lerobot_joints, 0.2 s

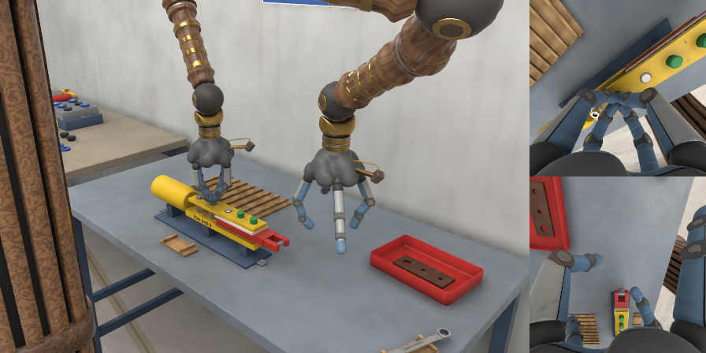R joints 63 85 -129 121 63 -60 -69, 488 -316 201, 0 0 -100, -71 70 0, 79, tips 0 -50 179, 144 0 160, 0 49 179, -144 0 160. L joints 17 91 -144 114 62 -42 -153, 472 93 139, 0 0 -100, 13 -99 0, 2, tips 0 11 176, 12 -1 176, -1 -11 176, -12 1 176. Torso joints 633. Base. Camera -339 -927 735, 65 65 -38, 71 -71 0
{"right_j1.pos": 63.0, "right_j2.pos": 84.9, "right_j3.pos": -128.9, "right_j4.pos": 120.5, "right_j5.pos": 62.7, "right_j6.pos": -60.2, "right_j7.pos": -68.6, "right_grip.pos": 41, "right_thumb_x.pos": 0.0, "right_thumb_y.pos": -49.7, "right_thumb_z.pos": 178.8, "right_index_x.pos": 143.7, "right_index_y.pos": 0.2, "right_index_z.pos": 159.6, "right_middle_x.pos": 0.0, "right_middle_y.pos": 49.3, "right_middle_z.pos": 178.6, "right_ring_x.pos": -143.7, "right_ring_y.pos": 0.3, "right_ring_z.pos": 159.7, "left_j1.pos": 17.2, "left_j2.pos": 91.1, "left_j3.pos": -144.3, "left_j4.pos": 113.7, "left_j5.pos": 61.5, "left_j6.pos": -41.5, "left_j7.pos": -153.2, "left_grip.pos": 1, "left_thumb_x.pos": 0.0, "left_thumb_y.pos": 10.7, "left_thumb_z.pos": 175.7, "left_index_x.pos": 12.2, "left_index_y.pos": -0.8, "left_index_z.pos": 176.4, "left_middle_x.pos": -1.0, "left_middle_y.pos": -11.1, "left_middle_z.pos": 176.2, "left_ring_x.pos": -12.1, "left_ring_y.pos": 0.6, "left_ring_z.pos": 176.2, "t1.pos": 633.3, "forward.pos": 0.0, "left.pos": 0.0, "turn_left.pos": 0.0}

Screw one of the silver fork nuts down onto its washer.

{"right_j1.pos": 63.0, "right_j2.pos": 85.0, "right_j3.pos": -128.8, "right_j4.pos": 120.6, "right_j5.pos": 62.8, "right_j6.pos": -60.2, "right_j7.pos": -68.5, "right_grip.pos": 41, "right_thumb_x.pos": 0.0, "right_thumb_y.pos": -49.6, "right_thumb_z.pos": 178.8, "right_index_x.pos": 147.0, "right_index_y.pos": 0.2, "right_index_z.pos": 156.5, "right_middle_x.pos": 0.0, "right_middle_y.pos": 50.2, "right_middle_z.pos": 179.1, "right_ring_x.pos": -146.3, "right_ring_y.pos": 0.3, "right_ring_z.pos": 157.2, "left_j1.pos": 16.7, "left_j2.pos": 90.9, "left_j3.pos": -144.9, "left_j4.pos": 113.0, "left_j5.pos": 61.6, "left_j6.pos": -40.7, "left_j7.pos": -155.3, "left_grip.pos": 0, "left_thumb_x.pos": 0.0, "left_thumb_y.pos": 6.3, "left_thumb_z.pos": 173.3, "left_index_x.pos": 0.6, "left_index_y.pos": -0.2, "left_index_z.pos": 169.9, "left_middle_x.pos": 0.1, "left_middle_y.pos": 0.5, "left_middle_z.pos": 169.6, "left_ring_x.pos": -0.6, "left_ring_y.pos": 0.0, "left_ring_z.pos": 169.7, "t1.pos": 632.6, "forward.pos": 0.2, "left.pos": -0.2, "turn_left.pos": 0.0}
